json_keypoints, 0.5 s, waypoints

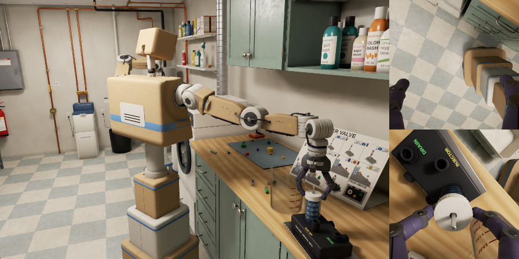R 35 -818 153, 0 0 -100, -20 98 0, 49, tips 0 -34 146, 0 31 147. L 365 367 276, 0 0 -100, 0 -100 0, 126, tips 0 75 146, 0 -74 147. Base. Camera -915 -1148 642, 71 66 -26, 68 -74 -2
{"right": {"points": [35.1, -818.4, 273.1, 41.6, -852.1, 153.1, 28.1, -784.2, 153.2], "thumb": [0.0, -34.4, 146.0], "index": [0.0, 31.4, 146.5]}, "left": {"points": [365.5, 366.5, 396.1, 365.3, 293.6, 276.0, 365.3, 439.7, 276.2], "thumb": [0.0, 74.6, 146.0], "index": [0.0, -74.0, 146.6]}, "base": [0.0, 0.0, 0.000]}

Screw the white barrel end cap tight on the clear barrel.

{"right": {"points": [33.9, -819.0, 273.0, 65.6, -841.2, 152.8, 1.2, -796.3, 153.2], "thumb": [0.0, -38.3, 146.0], "index": [0.0, 36.3, 146.5]}, "left": {"points": [365.5, 366.5, 396.0, 365.2, 293.5, 276.0, 365.2, 439.6, 276.1]}}
